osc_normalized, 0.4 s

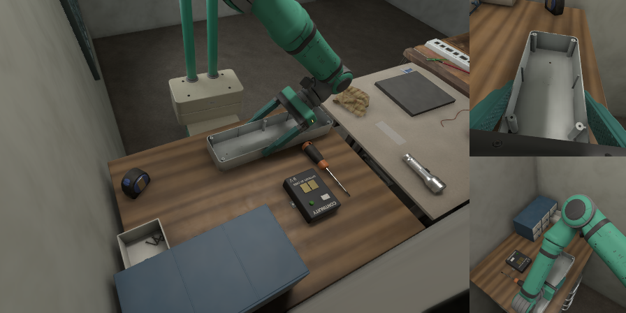R 511 -88 29, 8 -82 -57, -100 -9 0, 102. Camera 955 -360 613, -55 25 -80, 35 94 6

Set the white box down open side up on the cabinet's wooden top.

[-0.001, -0.001, -0.002, -0.003, -0.006, 0.000, -0.94]
